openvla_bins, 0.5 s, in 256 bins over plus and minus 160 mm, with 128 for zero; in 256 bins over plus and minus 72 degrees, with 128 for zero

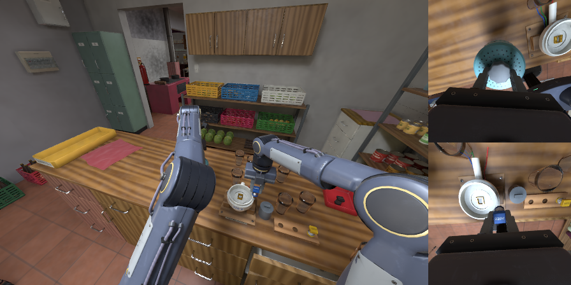R 177 198 603, 1 84 54, 96 15 -25, 25. L -88 83 657, 1 84 54, 76 34 -55, 46. Base. Camera 665, 0 -84 -54

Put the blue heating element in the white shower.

92 134 155 127 129 129 0 128 128 128 128 128 128 84 128 128 128
